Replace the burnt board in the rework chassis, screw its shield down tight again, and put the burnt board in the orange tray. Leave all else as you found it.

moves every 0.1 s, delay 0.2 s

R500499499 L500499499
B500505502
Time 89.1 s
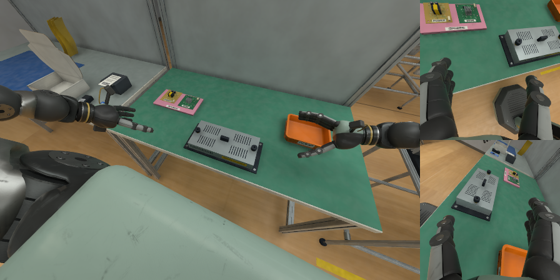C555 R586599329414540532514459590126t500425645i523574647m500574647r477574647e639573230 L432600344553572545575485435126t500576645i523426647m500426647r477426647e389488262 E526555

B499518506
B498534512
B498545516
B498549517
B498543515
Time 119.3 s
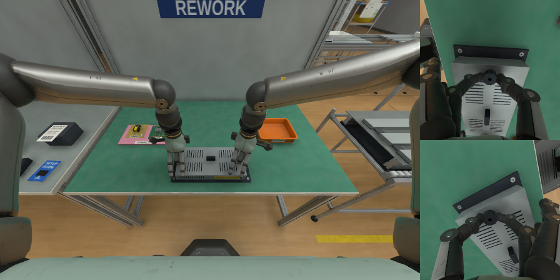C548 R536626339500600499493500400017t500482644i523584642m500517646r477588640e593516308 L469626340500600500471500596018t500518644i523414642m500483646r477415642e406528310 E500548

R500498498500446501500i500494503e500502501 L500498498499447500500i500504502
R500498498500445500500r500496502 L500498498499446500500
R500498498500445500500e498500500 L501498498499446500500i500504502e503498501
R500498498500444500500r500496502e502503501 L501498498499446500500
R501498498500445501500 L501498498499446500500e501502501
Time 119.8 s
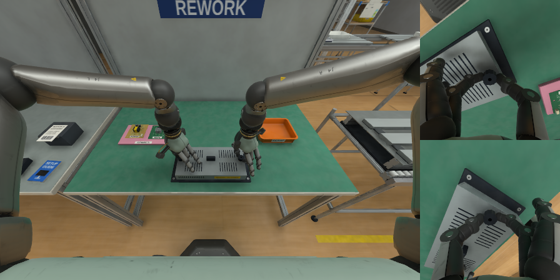C548 R536625339501600500576499435017t500482644i523578645m500517646r477583643e593515308 L469626340500600500406500535017t500518644i523419644m500483646r477416643e407527310 E500548

R500499499500446501500e500501501 L501498499499446500500e503498501
R500498499500446500500r500497501e500503501 L501498499499446500500e503497501
R501498499500445500500 L501498499499446500500
R500498499500445500500e500501501 L501498499499447500500e501502501
R500498499500444500500 L501498499499445500500e504497501
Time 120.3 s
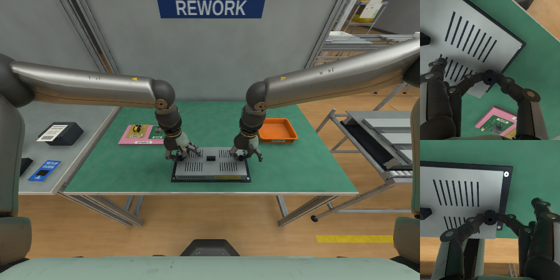C548 R536625340500600500590500543017t500482644i523578645m500517646r477578645e593515308 L469626340500600500428500431017t500518644i523420645m500483646r477416643e406528310 E500548

R501498499500445501500 L501498499499446501500
R500498499500449501500 L500498499499450500500
R500498499500468500500 L500498500500468500500e499505501
R500497500500489500500 L500497499
L500497499
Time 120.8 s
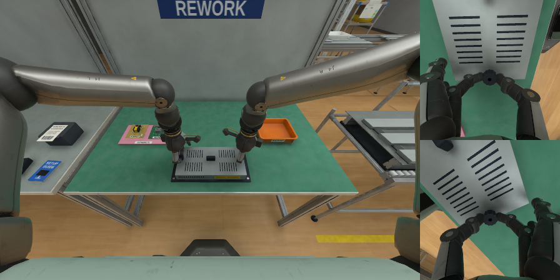C548 R536625340500600500533500594017t500482644i523578645m500517646r477578645e591513308 L469626340500600500498500400017t500518644i523420645m500483646r477416643e406529311 E500548

R501498499 L500498499500500500500
hold
R500499499
hold
hold
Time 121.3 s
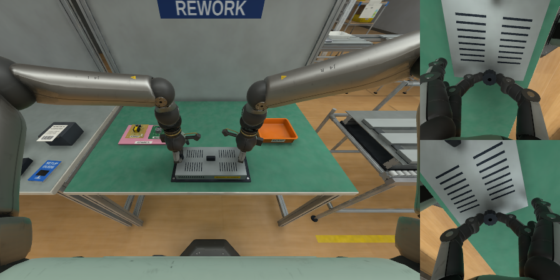C548 R536625340500600500531500595017t500482644i523578645m500517646r477578645e592512308 L469625340500600500499500400017t500518644i523420645m500483646r477416643e406528311 E500548

R500500499 L500500499
L500501499
R500500499
hold
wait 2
R500497499 L500497499
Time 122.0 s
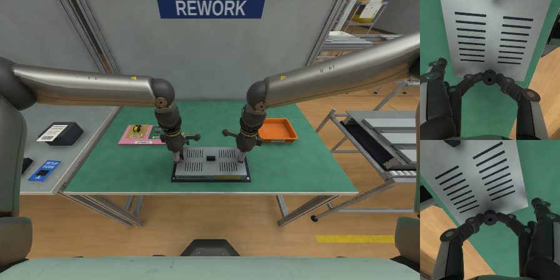C548 R536625340500600500531500595017t500482644i523578645m500517646r477578645e591513308 L469625340500600500499500400017t500518644i523420645m500483646r477416643e406529311 E500548

R501494499500501500500 L499494499
R506491498500505500500 L495491498500502500500
R512489496500509500500 L488489497500504500500
R522489494500514500500 L478489495501505500500
R531493492500518500500 L469492493501506500500
R538500491500519500500 L462500491500507500500e471500481
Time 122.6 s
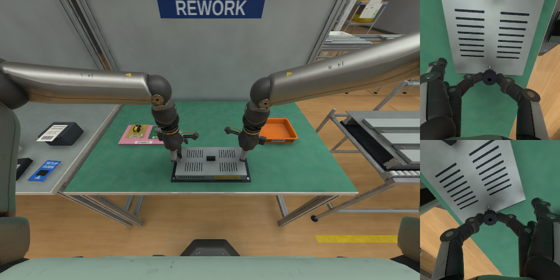C548 R541621339500600500544500590017t500482644i523578645m500517646r477578645e597511304 L463621339500600500494500400017t500518644i523420645m500483646r477416643e401527307 E500548

R540509490500518500500e536519487 L460509491500507500500e472504480
R535518492500515499500e533529492 L465518493500506500500
R525526494500510499500e522532498 L476524495500504500500
R514529497500506499500e512527503 L486529497
R506527498e503519506 L494528499
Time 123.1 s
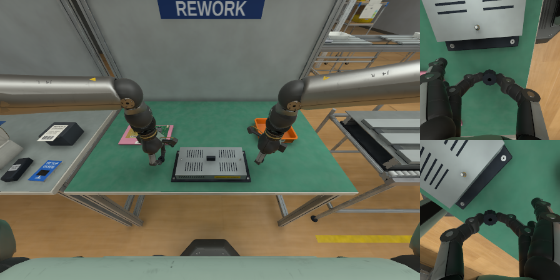C548 R559626335500600500567500574017t500482644i523578645m500517646r477578645e615522298 L446626336501600500483500401017t500518644i523420645m500483646r477416643e387530298 E500548

R502522499e498512507 L498522499500500501500
R500515499 L500514498
R499508499 L500508498
R500503499 L500503499
L500501499
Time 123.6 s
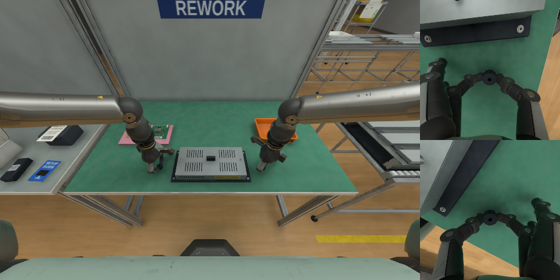C548 R561638335500600500570500572017t500482644i523578645m500517646r477578645e615528300 L443639335500600500482500402017t500518644i523420645m500483646r477416643e387536300 E500548

hold
hold
Rt500518492m500472487 Lt500483493m500529487r500498499
Rt500501500m500499500 Lt500500501m500501500r500499500
Rt500499500m500500501 Lt500501500m500500501
R500501499m500500499 Lm500500499
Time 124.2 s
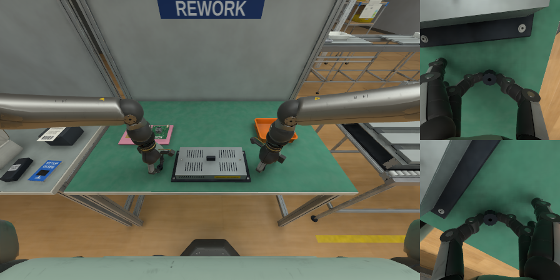C548 R562638335500600500570500572018t500481644i523578645m500518646r477578645e615528301 L443639335500600500482500402019t500519644i523420645m500482647r477415643e387536300 E500548

Rt500500499m500500499 Lt500500499m500500499
Rt500499499m500500499 Lt500501499i500499499m500499499
Rt500495500i500502499m500504500r500502499 Lt500505500i500495497m500495500r500496498
Rt500493500i500513493m500506500r500512493 Lt500508500i500486492m500493500r500489493
Rt500493501i500517491m500507501r500517491 Lt500508501i500486492r500491494
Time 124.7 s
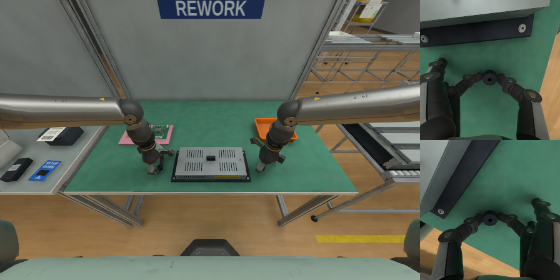C548 R562639335500600500570500572024t500479644i523578645m500520646r477578645e615529301 L443639335500600500482500402025t500521644i523419644m500479646r477414642e387536300 E500548

Rt500496501i500518489m500504501r500516490 Lt500504501i500487491m500497500r500488491
R500497499i500513491m500501501r500514490 L500497499t500501501i500489492
R500495499i500506495r500505496 L500493499i500491493m500501500r500493494
R500493499i500504497r500508493 L501486499
R500490499i500504496 L501479499500500499500r500496496
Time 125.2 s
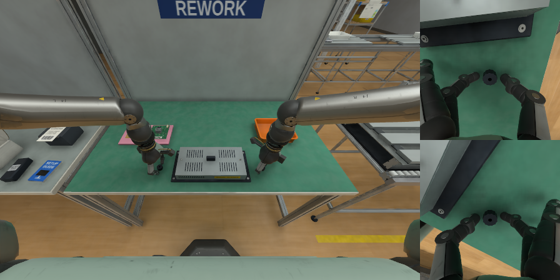C548 R562638335501600500570500572035t500473645i523599633m500526647r477597634e615528300 L443637335500600500482500402036t500527645i523399631m500474646r477401633e387535299 E500548

R500487499501501501500r500504496 L505472499500500498500i500499499
R500484499501503500500i500503497r500504496 L511466500500499496500r500496496
R501481499502505500500 L519465501501498493500e499485494
R501480500504509500500r500502498 L528469501501497490500
R502479500506513500500t500497500m500503500 L535474502500496488500i500498498
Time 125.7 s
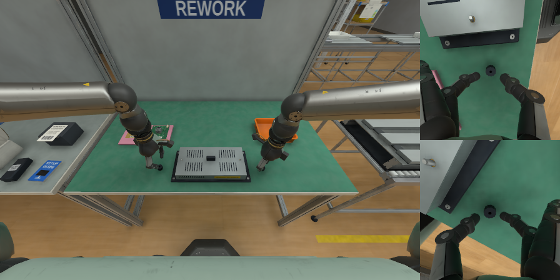C548 R562631335500600502573499569035t500473645i523599632m500525647r477599632e617525297 L448623336507600501484502401035t500527645i523399631m500475646r477402633e385529296 E500548

R502480500507517500500t500496500i500504496m500505500 L541480503499495486500
R502481501509521501500 L546488503499495485500t500496500i500498498m500503500
R503483502511524502500r500503498e508494489 L549494503500495485500t500496499i500499499m500505499r500496496e507509510
R504485502512525503500e507495489 L549498503500496485500t500485495i500501501m500522493r500498498e509511511
R504486501511523504500r500504496 L549500503500496485500t500498500i500498498m500501501r500496496e509516512
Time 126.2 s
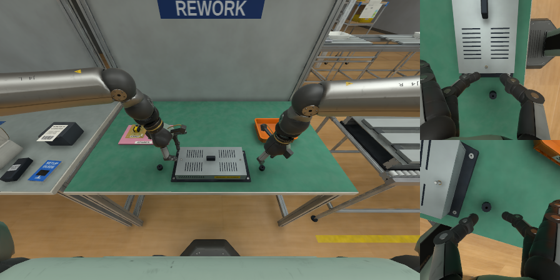C548 R563620336502598519594492534043t500469645i523600631m500530647r477598633e622521291 L475614338533594502494505400029t500524645i523399631m500478646r477402633e387530298 E500548

R502488501509520504500r500504497 L546501503499496486500t500492498i500499499m500510497r500496497e509516512
R502491501508516504500 L540502503499496488500t500505502i500497497m500490503
R502494500506512503500 L530502502500497490500i500497497
R501495499504509502500 L520502501500498493500r500497497
R500496499503505501500 L511500500500499496500i500496496
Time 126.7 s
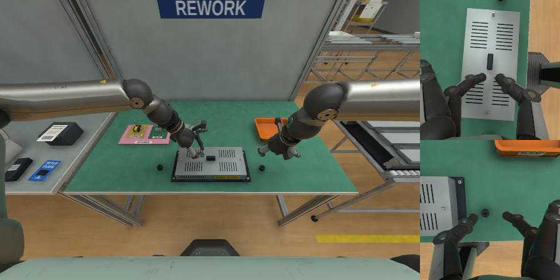C548 R565614337503594533600496502044t500469645i523600631m500530647r477602629e625520287 L496615340553585504501504400024t500521644i523400632m500480646r477399631e392538304 E500548

L504500499m500499501
Li500497498
hold
Li500497497
Li500499499
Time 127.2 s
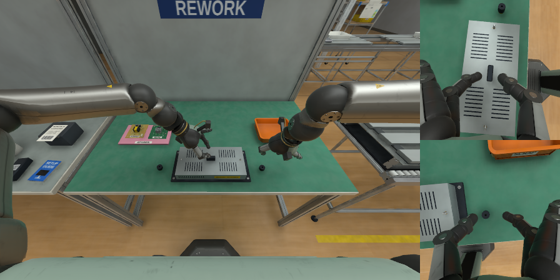C548 R565614337504594534600497499044t500469645i523600631m500530647r477602629e625520286 L498615340554584504502504400028t500523645i523399630m500478647r477397629e392539305 E500548

L500500499
L501503499
L502508499
L504514500
L505518500
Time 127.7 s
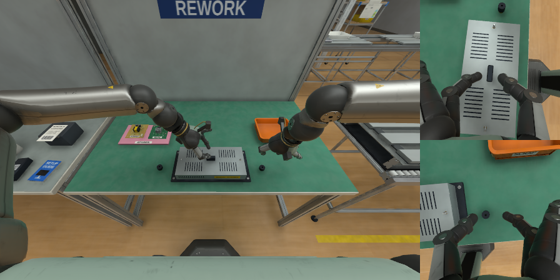C548 R565614337504594534600497499044t500469645i523600631m500530647r477602629e625520286 L499617340554584504502503400028t500523645i523398629m500478647r477397629e393540306 E500548

L504518500
L503515499
L501510499
L500505499t500499500m500502500
L499504499t500495500m500506500
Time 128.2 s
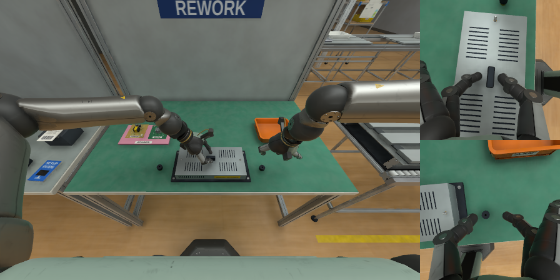C548 R565614337504594534600497499044t500469645i523600631m500530647r477602629e625520286 L501626340554584504502503400028t500523645i523398629m500478647r477397629e395546308 E500548

L499503499t500492500m500509500e502498501
Lt500490500m500505500e502497501
L500499499t500496500m500506500
L500500499501499500500t500498500m500505500
L500499499502499500500t500493497i500502502m500513495r500502502
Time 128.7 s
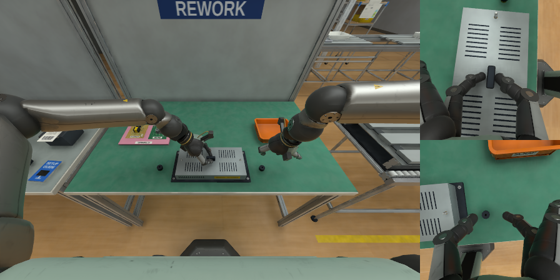C548 R565615337504594534600497499044t500469645i523600631m500530647r477602629e625521287 L501628340554584504502503400013t500516645i523398629m500485647r477397629e395546308 E500548

L500499499502499500500t500481491i500505505m500529484r500506505
Lt500472484i500506505m500540471
L499497499501499500500t500474485i500506505m500537474r500506505
L499495499t500473486i500506505m500538475r500506505
L500492499t500473485i500506505m500539473r500506505
